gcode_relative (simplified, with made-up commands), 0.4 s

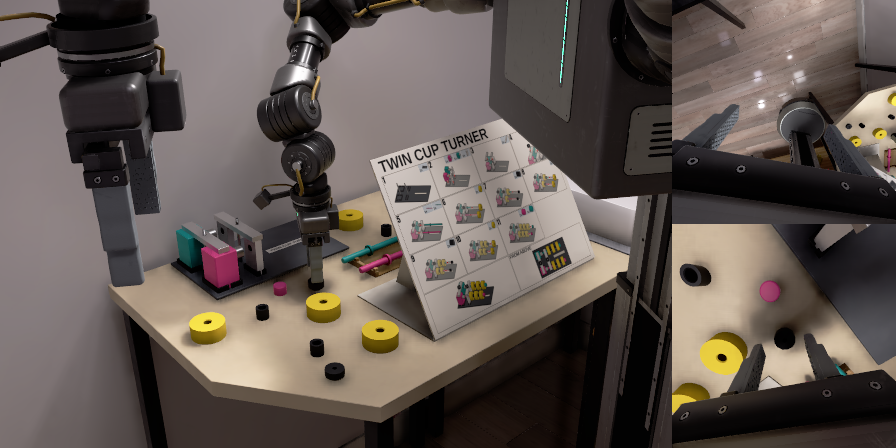R 387 -326 43, 0 -1 -100, 2 -100 1, 51. L 561 332 439, 0 0 -100, 0 -100 0, 110. Camera 466 846 668, -9 -90 -42, -99 12 -4

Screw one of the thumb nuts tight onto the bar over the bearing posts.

T1 G91 G1 X-0.3 Y-1.3 Z-12.0
T2 G91 G1 X0.0 Y0.1 Z0.0
